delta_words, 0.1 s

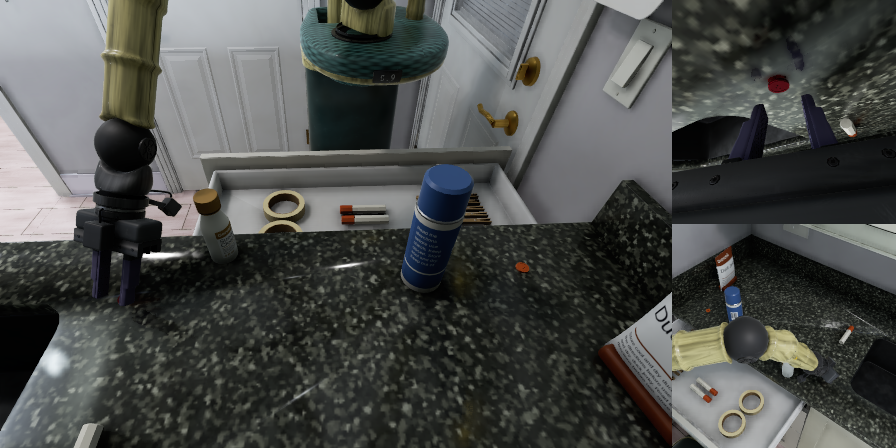R -336 449 302, -17 80 -58, 96 0 -28, 38. Camera 1411, 0 70 71, 100 -1 0

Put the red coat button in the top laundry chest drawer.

R right 1 down 5 away 5
